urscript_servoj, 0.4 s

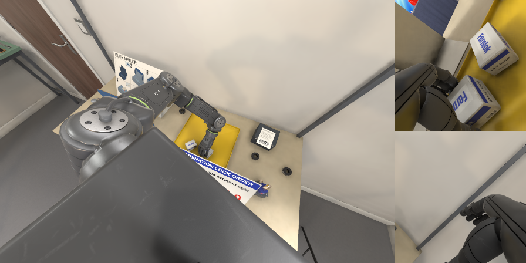R joints 35 72 -20 117 79 -54 5, 521 -281 1305, 29 18 -94, 81 47 34, 81, tips 13 -10 103, 18 89 104, 3 90 105, -11 90 102, -24 88 86. L joints 61 36 -113 76 108 -70 -155, 349 201 889, -1 -21 -98, 100 -6 0, 55, tips 13 -4 105, 18 -74 106, 3 -70 106, -11 -72 103, -23 -69 93. Torso joints 948. Base. Head 42 60. Camera 103 44 1601, 37 33 -87, 67 -75 0
servoj([0.6160, 1.2534, -0.3538, 2.0441, 1.3869, -0.9451, 0.0871]) # right
rq_move(0) # right
set_thumb([0.013, -0.010, 0.103]) # right
set_index([0.018, 0.089, 0.104]) # right
set_middle([0.003, 0.090, 0.105]) # right
set_ring([-0.011, 0.090, 0.102]) # right
set_little([-0.024, 0.088, 0.086]) # right
servoj([1.0713, 0.6240, -1.9809, 1.3272, 1.8921, -1.2193, -2.7021]) # left
rq_move(80) # left
set_thumb([0.013, -0.004, 0.105]) # left
set_index([0.018, -0.074, 0.106]) # left
set_middle([0.003, -0.070, 0.106]) # left
set_ring([-0.011, -0.072, 0.103]) # left
set_little([-0.023, -0.069, 0.093]) # left
set_torso([0.948])
set_base([0.000, 0.000, 0.0000])
set_head([0.7297, 1.0472])

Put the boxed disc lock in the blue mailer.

set_middle([0.003, 0.089, 0.105]) # right
servoj([1.0712, 0.6233, -1.9805, 1.3257, 1.8926, -1.2196, -2.7024]) # left
rq_move(96) # left
set_thumb([0.013, -0.007, 0.105]) # left
set_index([0.018, -0.069, 0.106]) # left
set_middle([0.003, -0.070, 0.105]) # left
set_ring([-0.011, -0.067, 0.102]) # left
set_little([-0.023, -0.075, 0.091]) # left
set_base([0.000, 0.000, -0.0002])
set_head([0.7276, 1.0473])
